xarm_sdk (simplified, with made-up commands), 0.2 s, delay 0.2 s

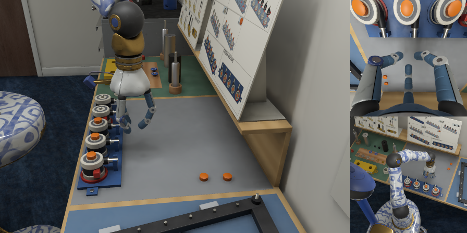R 473 -59 92, -1 -1 -100, 50 87 -1, 28, tips 0 -22 146, 19 11 146, -19 11 146. Base. Camera 490 -719 479, 12 86 -49, 99 -13 1
arm.set_servo_cartesian([473.0, -58.8, 91.7, -179.4, -0.1, 150.3])
arm.set_gripper_position(168)
arm.move_thumb(0.0, -22.3, 146.5)
arm.move_index(19.0, 11.0, 146.0)
arm.move_middle(-19.0, 10.7, 146.4)
base.move(0.0, 0.0, 0.0)

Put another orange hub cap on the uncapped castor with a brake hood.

arm.set_servo_cartesian([550.2, -120.2, 61.6, -179.7, 0.4, 150.4])
arm.set_gripper_position(169)
arm.move_thumb(0.0, -22.0, 146.4)
arm.move_index(19.1, 11.2, 146.0)
arm.move_middle(-19.4, 10.6, 146.3)
